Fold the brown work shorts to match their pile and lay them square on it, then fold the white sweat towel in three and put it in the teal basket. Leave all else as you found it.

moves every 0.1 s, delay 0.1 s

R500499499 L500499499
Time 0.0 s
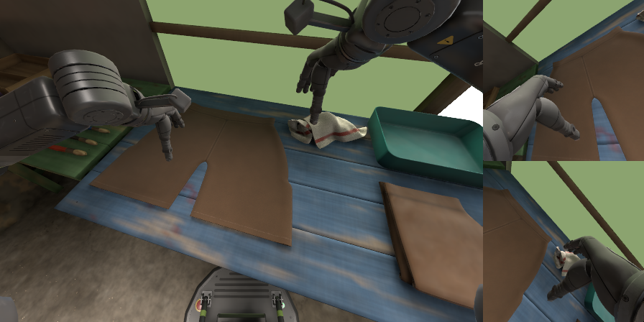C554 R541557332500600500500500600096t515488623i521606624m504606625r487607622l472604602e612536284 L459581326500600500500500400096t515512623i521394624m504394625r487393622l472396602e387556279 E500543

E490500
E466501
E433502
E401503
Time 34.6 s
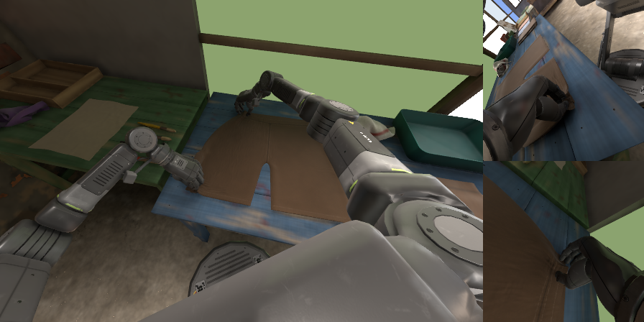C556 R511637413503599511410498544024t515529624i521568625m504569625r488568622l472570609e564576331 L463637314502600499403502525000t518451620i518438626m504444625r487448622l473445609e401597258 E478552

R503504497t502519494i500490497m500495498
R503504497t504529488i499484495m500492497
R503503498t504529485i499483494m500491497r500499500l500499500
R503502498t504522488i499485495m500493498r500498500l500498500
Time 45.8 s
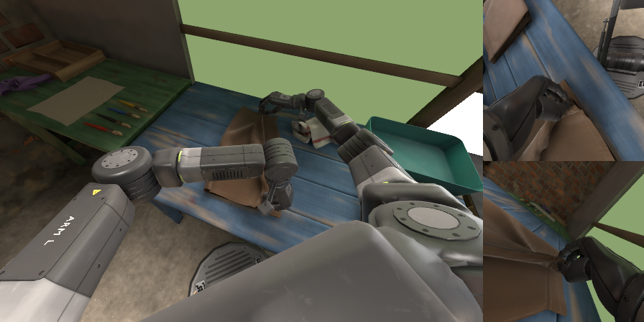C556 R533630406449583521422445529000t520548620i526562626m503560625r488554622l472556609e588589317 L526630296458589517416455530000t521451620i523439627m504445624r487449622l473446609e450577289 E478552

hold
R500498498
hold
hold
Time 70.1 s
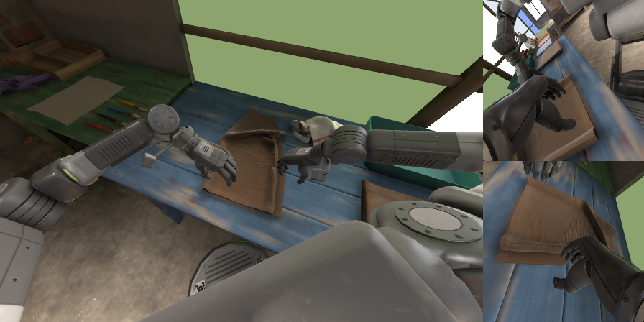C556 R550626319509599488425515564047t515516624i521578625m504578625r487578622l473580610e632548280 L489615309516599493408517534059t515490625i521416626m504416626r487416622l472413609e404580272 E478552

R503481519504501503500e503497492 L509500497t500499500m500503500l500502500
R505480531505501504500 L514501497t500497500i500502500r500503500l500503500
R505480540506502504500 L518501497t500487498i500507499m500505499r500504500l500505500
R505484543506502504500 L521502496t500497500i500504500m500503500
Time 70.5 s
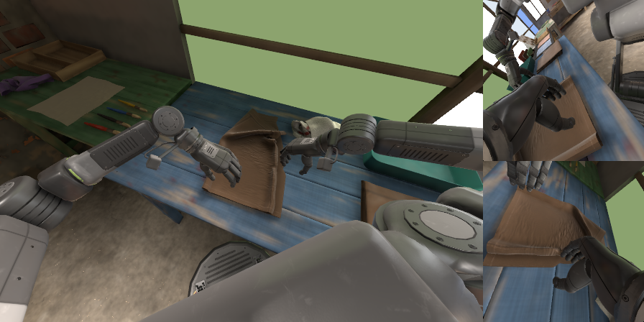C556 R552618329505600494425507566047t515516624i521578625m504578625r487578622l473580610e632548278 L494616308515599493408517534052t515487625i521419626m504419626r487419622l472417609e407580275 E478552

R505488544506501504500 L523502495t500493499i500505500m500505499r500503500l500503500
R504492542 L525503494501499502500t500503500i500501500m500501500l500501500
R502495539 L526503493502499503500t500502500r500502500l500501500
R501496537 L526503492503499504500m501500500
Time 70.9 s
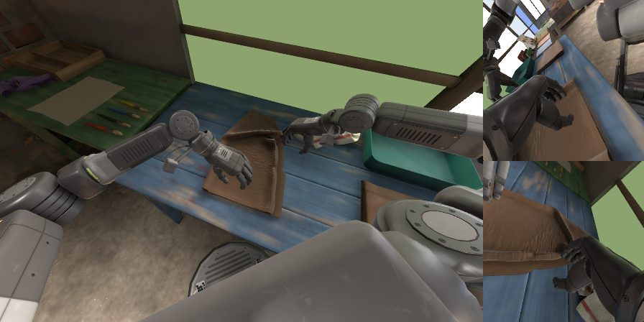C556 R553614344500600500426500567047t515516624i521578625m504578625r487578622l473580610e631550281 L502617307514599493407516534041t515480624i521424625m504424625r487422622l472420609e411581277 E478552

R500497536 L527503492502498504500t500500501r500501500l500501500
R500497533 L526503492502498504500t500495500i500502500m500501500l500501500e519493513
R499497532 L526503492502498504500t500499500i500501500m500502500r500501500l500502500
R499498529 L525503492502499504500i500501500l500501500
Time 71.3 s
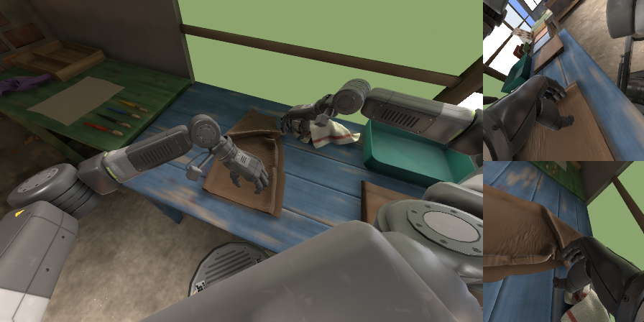C556 R554613360500600500426500567047t515516624i521578625m504578625r487578622l473580610e626555292 L514619303508600497406508532040t515480625i521425625m504424625r487423622l472422609e420578282 E478552

R499498527 L524502492502499503500t500501500i500499500m500499500r500502500l500501500
R499498525 L523503492502499503500i500501500m500501500
R498498524 L522503492501499503500l500501500
R498498522 L521503492501499502500t500496499m500501500
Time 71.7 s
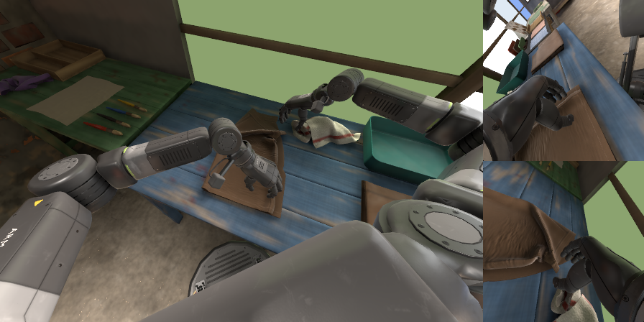C556 R553613370500600500426500567047t515516624i521578625m504578625r487578622l473580610e623558297 L522620301503600499405503531041t515481624i521425625m504424625r487425622l472423609e426577285 E478552

R499498519 L518503493501499502500t500499500
R499498512 L511501495
Lt500502500
R499499499 L500499499t500501500
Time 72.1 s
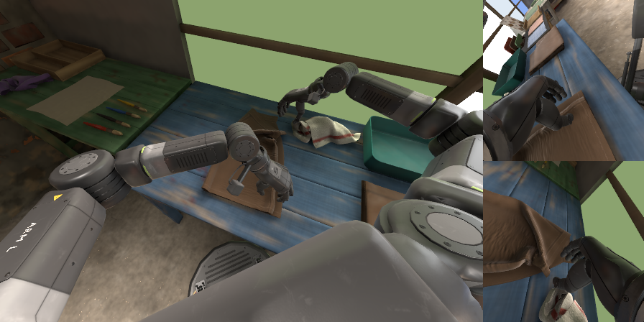C556 R553612378500600500426500567047t515516624i521578625m504578625r487578622l473580610e619560302 L530621299500600500405500530039t515480624i521426625m504426625r487425622l472423609e433577287 E478552

hold
hold
hold
hold
R500498498
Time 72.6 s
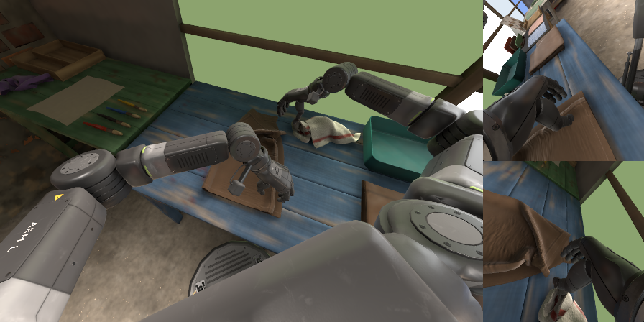C556 R553613378500600500426500567047t515516624i521578625m504578625r487578622l473580610e619561302 L530621299500600500405500530040t515480624i521426625m504426625r487425622l472423609e433577287 E478552

hold
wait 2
R499503499500504500500t500501500i500499500 L500501498
R498508499500508500500 L501504498
R497511499500510500500 L501506498500499500500
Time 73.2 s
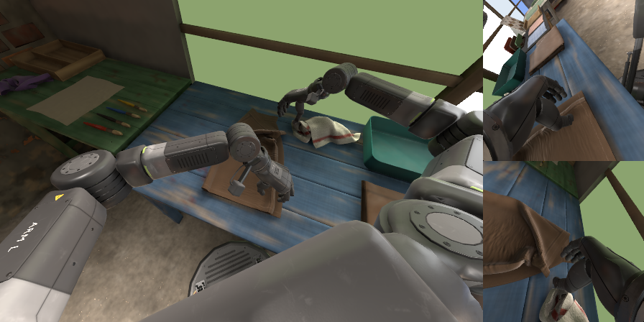C556 R553614378500600500430500571047t515516624i521578625m504578625r487578622l473580610e619561301 L530622299500600500405500530040t515480624i521426625m504426625r487425622l472423609e433578287 E478552

R496510499501510500500r500499500l500499500 L501506498
R496512499501512500500 L501507497
R496514499500514500500 L502508497501499500500
R496515499500515500500t500501500i500499500m500499500 L502508497
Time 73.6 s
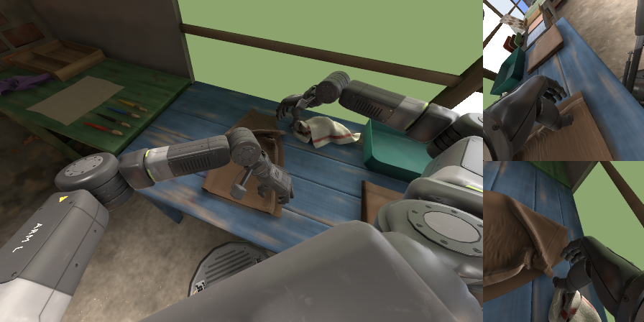C556 R552619378500600500440500580046t515516624i521577625m504578625r487577622l473580610e619562301 L531625298500600500404500529040t515480624i521426625m504426625r487425622l472423609e434579286 E478552

R497515499500516500500t500501500m500499500l500499500 L501508497500499500500
R497515499500517500500t500505500i500497500m500499500e496503504 L501509497500499500500
R498516499500517500500t500501500i500499500 L500510498500498500500
R498514500501512500500 L500509499
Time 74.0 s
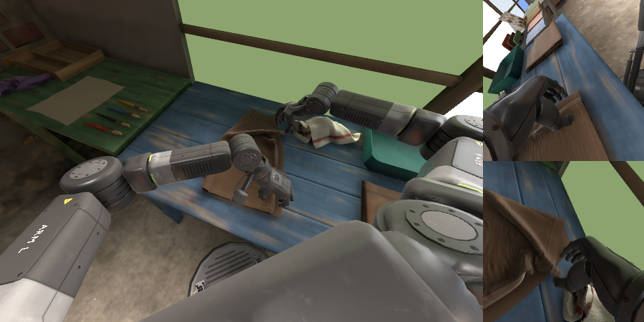C556 R551626378500600500463500593042t515519624i521575625m504576625r487577622l473579609e617564303 L531630297500600500404500527040t515480624i521426625m504426625r487425622l472423609e434581286 E478552

R499514498500507500500t500498500 L499509499
R499511499 L500508499
R500510499 L500507499
R500509499 L500505499
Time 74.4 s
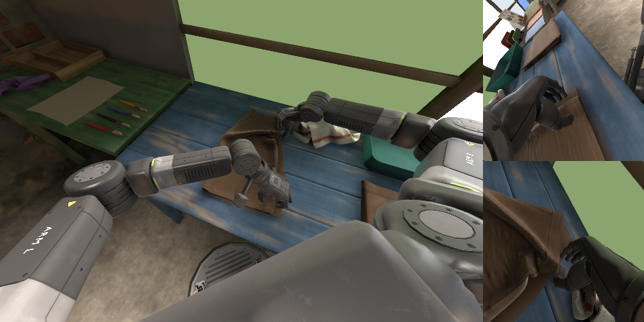C556 R551632378500600500468500595044t515517624i521576625m504576625r487577622l473579609e616566304 L531633298500600500404500526040t515480624i521426625m504426625r487425622l472423609e434583285 E478552

R500507499 L499504499
R500506499 L499504499
R499505499 L499503499
hold
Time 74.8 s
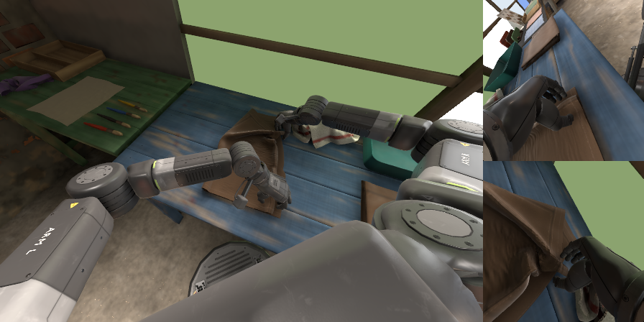C556 R551635378500600500468500595044t515517624i521576625m504576625r487577622l473579609e616567304 L531635298500600500404500526040t515480624i521426625m504426625r487425622l472423609e435584285 E478552

R499500499 L500500499
hold
Rt500502500i500499500r500494500l500496500 Lt500499500r500504500l500504500
Rt501509499i500495500m500498500r500493500l500494500 Lt501493499i500503500m500502500r500505500l500505500
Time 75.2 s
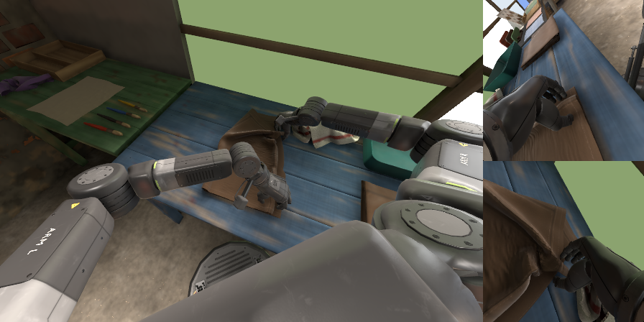C556 R551636378500600500468500595044t515517624i521576625m504576625r487577622l473579609e616567304 L532636298500600500404500526040t515480624i521426625m504426625r487425622l472423609e435585284 E478552

Rt500503500i500498500m500499500r500496500l500497500 Lt500498500i500501500r500501500l500501500
Rt501509498i500494499m500496499r500497500l500496500 Lt500495500i500502500r500503500l500503500
Rt500498500i500499500m500499500r500501500l500500499 Lt501488498i500507499m500504499l500503500
Rt500505500i500496500m500499500r500497500l500497500 L499499499t499500500i501500500m499500500r500501500l500501500
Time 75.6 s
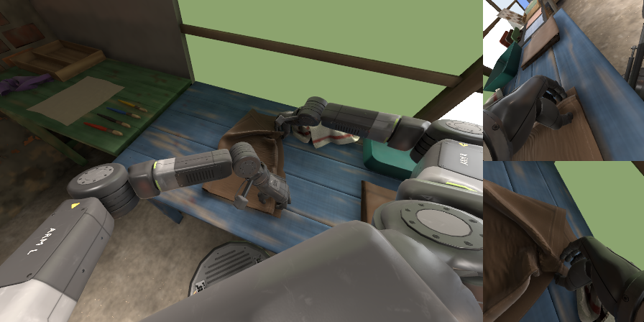C556 R551636378500600500468500595032t516525623i521571625m504573625r487571622l473572609e616567304 L532636298500600500404500526029t516473624i521430625m504428625r487431622l472429609e435585284 E478552

Rt500510499i500494499m500497500r500497500l500497500 Lt500492498i500505499m500503499r500503500l500503500
Rt501513497i500493498m500496499 Lt499506501i500499501m500501501r500498500l500498500
Rt501514496i500491498m500494499r500496500l500496500 Lt500504501i500498501m500499501r500501500l500501500
Rt500506499i500495500r500496500 Lt500496500i500502500m500501500r500503500l500503500
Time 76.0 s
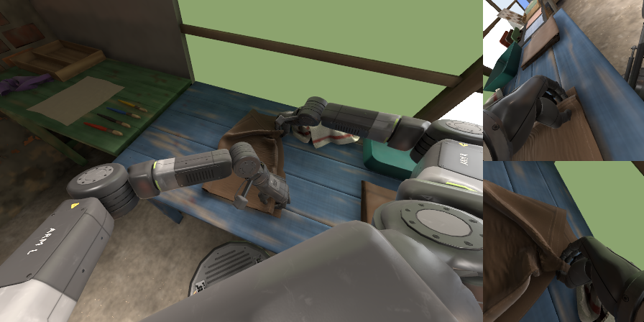C556 R551636378500600500468500595014t516537621i521563624m504569624r487567622l472569609e616567304 L531636298500600500404500526028t515474624i521430625m504430625r487431622l472429609e435585284 E478552

Rt499498501i500499500m500498500l500497500 Lt501484496i500508498m500504499
Ri500500501m500499501r500497500l500496500 Lt502482495i500510498m500505499
Rt499495502i500501501l500498500 Lt500506502i500500501m500503501r500499500l500499500
Rt500494502i500502501r500501500l500501500 Lt500502501i500500501m500501500r500502500l500502500
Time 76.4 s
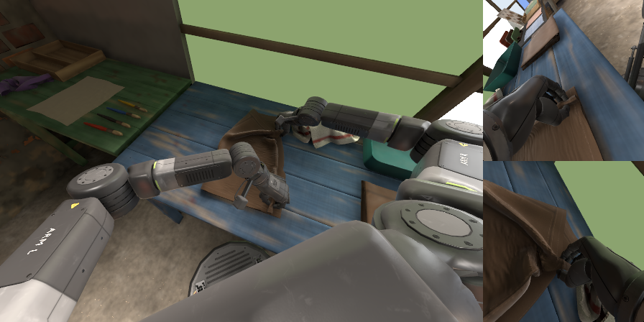C556 R551636378500600500468500595014t516536622i521562624m504567625r487563622l472565609e616567304 L531636298500600500404500526009t516459621i521438624m504434624r487434622l472433609e435585284 E478552

Rt500495502r500501500 Lt501492498i500505499m500503499r500504500l500504500
Rt500501500i500499500m500499500r500497500l500497500 Lt501483494i499509497m500504498
Rt501509498i500495499m500497500 Lt502482493i499510496m500505498r500503500l500503500
Rt501517495i500491498m500495499 Lt501489496i500508498m500504499r500503500l500502500
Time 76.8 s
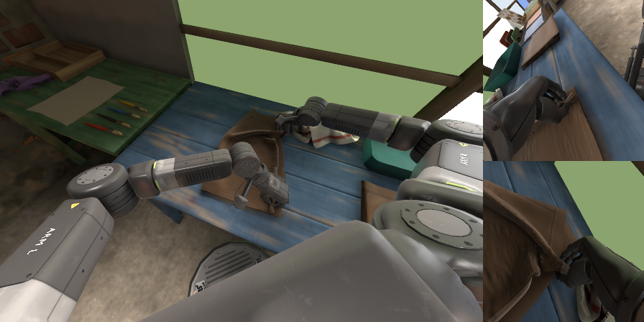C556 R551636378500600500468500595017t515532624i521563625m504566625r487562622l472564609e616567304 L531636298500600500404500526001t517455620i521440624m504437624r487438622l472436609e435585284 E478552

Rt503524490i500486495m500493497r500498500l500498500 Lt502483492i500512496m500505499
Rt502522490i499487495m500493497r500498500l500498500 Lt502482491i500513496m500506499l500502500
Rt503523488i499484494m500493498r500498500l500498500 Lt502478488i499517494m500507498r500502500l500502500
Ri499483493r500498500l500498500 Ll501503500
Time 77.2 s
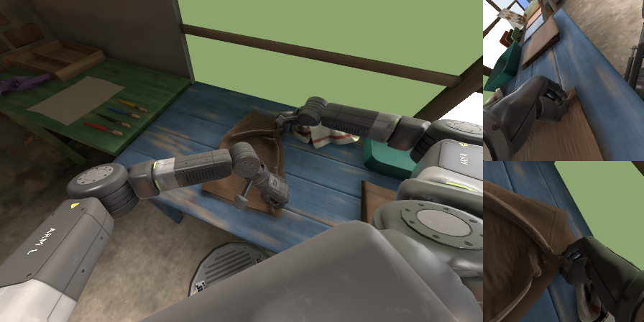C556 R551636378500600500468500595000t515547619i521559625m504560623r487558622l472560609e616567304 L531636298500600500404500526000t517453620i521440625m504441623r487441622l472439609e435585284 E478552

Rt505523487i499480492m501493498r500498500l500498500 Lt503475485i498520492m501507497r500503500
Rt505524486i498479491m501492497r500497500l500497500 Lt503475486l500502500
Ri499478491m501491497 Lt504474484i500521491m501508497
Rt506525485 Li501522491r500501499l500501500
Lt503474484i499523491l500501500
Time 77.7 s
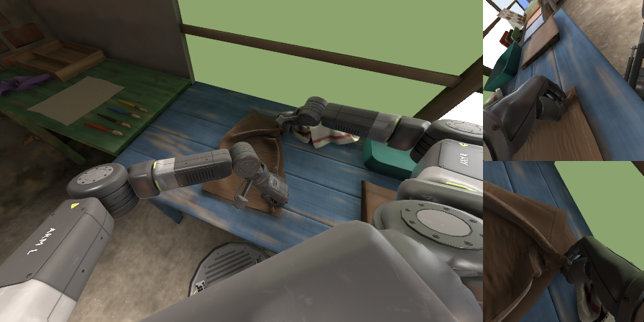C556 R551636378500600500468500595000t513547620i516559625m504560625r487555622l472557609e616567304 L531636298500600500404500526000t518452620i522439625m504442623r487444622l472442609e435585284 E478552

Rt507526485i504477491m500490496r500499500l501499500 Lm500507497r500501500l500502500
hold
Ri502476490m500489495r500499500l500499500 Li504523490m501507497r500501500
Rt505527484r500498500l500498500
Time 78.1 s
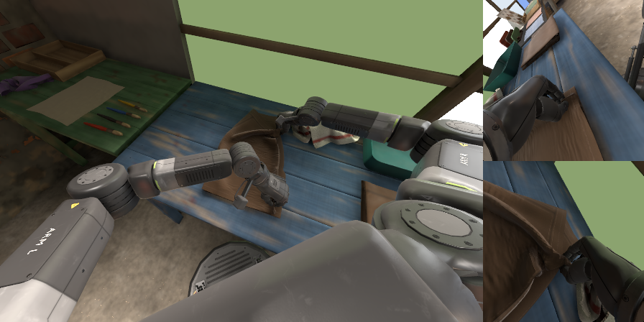C556 R551636378500600500468500595000t515547620i520559626m503559625r487554622l473556609e616567304 L531636298500600500404500526000t517451620i515439625m504443623r487445622l472443609e435585284 E478552

Ri499476489
Rt503526484m501494497
hold
Ri498475489
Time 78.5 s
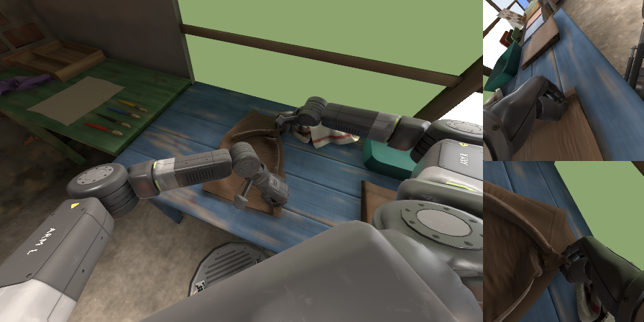C556 R551636378500600500468500595000t515549619i521559626m503554623r487553622l473555609e616567304 L531636298500600500404500526000t518451620i516439625m504443623r487445621l472444609e435585284 E478552

R500498499 L500498499
R500495499 L500495499
R499491499501499500500t504526484 L499491499e501492504
R498488500501498500500 L499489499
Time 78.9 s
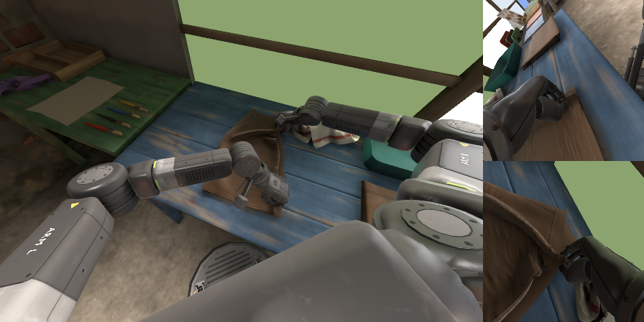C556 R551635378500600500468500595000t517549620i524559626m504554623r487553622l473555609e616567304 L532635298500600500404500526000t518451620i516439625m504443623r487445621l472444609e435584284 E478552

R498487500500498500500m501494497r500499500 L499488499
R498486501l500499500 L499488498
R498485501500498499500 L499487499
R497484502 L499486499
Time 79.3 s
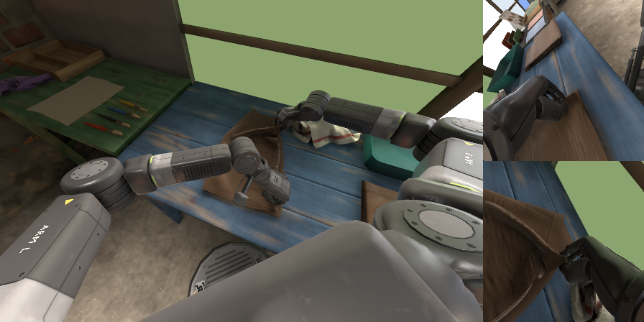C556 R550630379500600500466500594000t517549620i524559626m504554623r487552622l473554609e616566304 L531630297500600500404500526000t518451620i516439625m504443623r487445621l472444609e434581286 E478552

R497484503500498500500 L499485499
R496483504500498500500 L499485499
R495482504500498500500 L499484499
R494480504500497500500 L498482499
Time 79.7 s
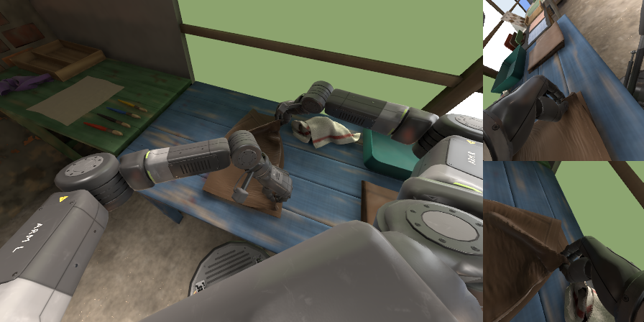C556 R549624381500600500463500593000t517549620i524559626m504554623r487552622l473554609e616565305 L531625298500600500404500526000t518451620i516439625m504443623r487445621l472444609e434579286 E478552

R493477505501496500500 L497480500
R491475507501496500500 L495479501
R489473510500496500500 L492478502
R487470513500495500500e489494513 L488476503e492478504
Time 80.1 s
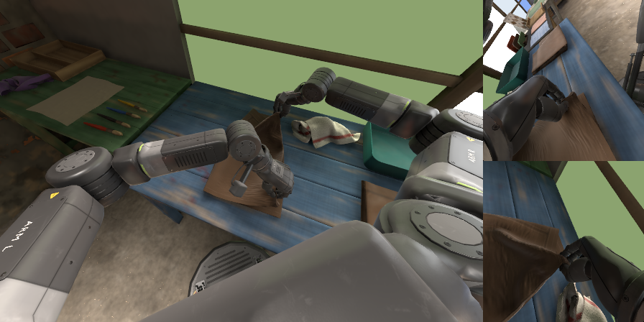C556 R546615384500600501459499591000t517549620i524559626m504554623r487552622l473554609e614564307 L530617298500600500404500526000t518451620i516439625m504443623r487445621l472444609e433575287 E478552

R485467514500495500500 L485475504e489471504
R483466516500495500500 L483473506e488474502
R481468518500495500500 L482473506e490483500
R480470519500494500500 L481475507e488487498
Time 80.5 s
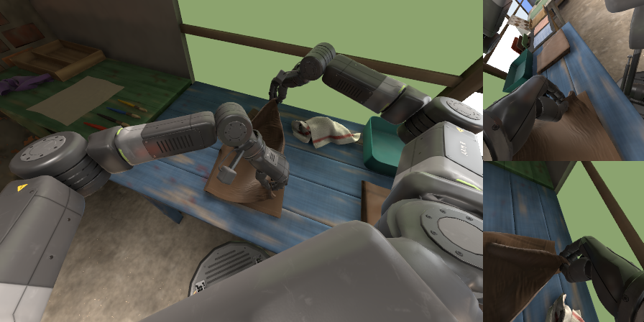C556 R539602391500600500452500588000t517549620i524559626m504554623r487552622l473554609e606561315 L523606301500600500404500526000t518451620i516439625m504443623r487445621l472444609e426565288 E478552

R479473519501494500500 L480476507
R479478518501495500500 L481478506
R480482517500496500500 L482480506
R479483517500496500500 L482481506
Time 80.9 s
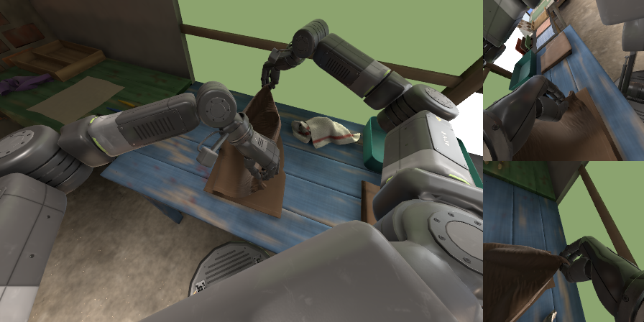C556 R532594398500600500446500584000t517549620i524559626m504554623r487552622l473554609e599560320 L517598304500600500404500526000t518451620i516439625m504443623r487445621l472444609e422561287 E478552

R479485517501496500500 L481482506
R478487517501497500500 L482483506
R479489516501497500500 L483485506
R480492515500497500500 L483488506
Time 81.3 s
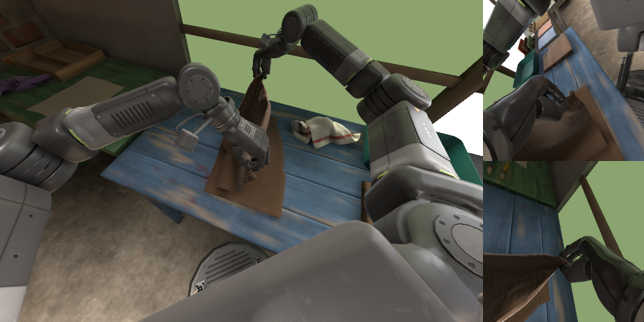C556 R523588406500600500441500581000t517549620i524559626m504554623r487552622l473554609e585557328 L509591307500600500404500526000t518451620i516439625m504443623r487445621l472444609e417558285 E478552

R481495514500497500500 L484491506
R481497512 L484493506
R482499511501498500500 L486494505
R483501510 L486495504
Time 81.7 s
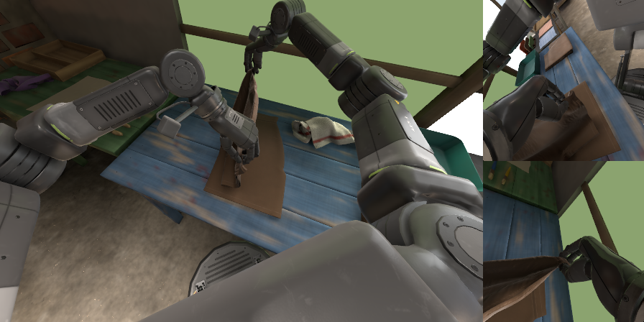C556 R516587411500600500439500579000t517549620i524559626m504554623r487552622l473554609e577556331 L503588310500600500404500526000t518451620i516439625m504443623r487445621l472444609e415557284 E478552

R484503510 L487496504
R485504509 L488496503
R486504508501499500500 L489496503
R487505507 L490497503
